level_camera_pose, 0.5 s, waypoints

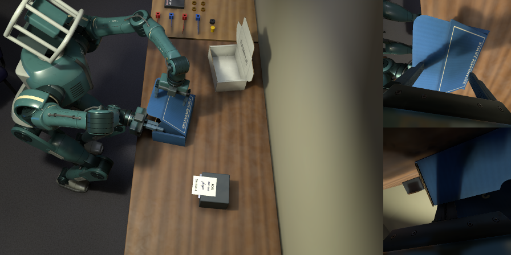R -51 1287 783, 96 11 -25, 26 -8 96, 2. L -16 1200 873, -14 99 2, 97 14 -19, 107. Base. Camera 1374, 5 85 52, 100 -6 0
R487822446596511475526492596002 L496800468486599502597514481107 B500500500

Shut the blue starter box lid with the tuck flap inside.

R488822446596512475526492596000 L500813468478597505596522481102
